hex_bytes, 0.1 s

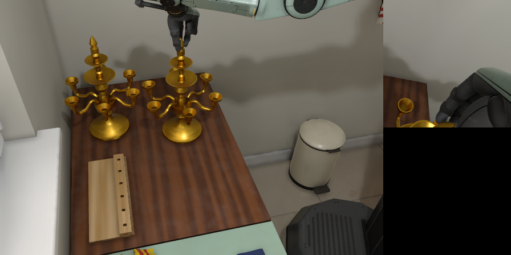R -34 619 1080, 0 100 0, 33 0 94, 16, tips 20 38 149, 31 72 151, 8 73 149, -14 52 68. Base. Camera 1009, 0 68 74, 100 0 0

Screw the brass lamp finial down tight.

7FB8057FF7FF7FE7F1FD37E97AF81A80D83B81480181F811800800800800800800
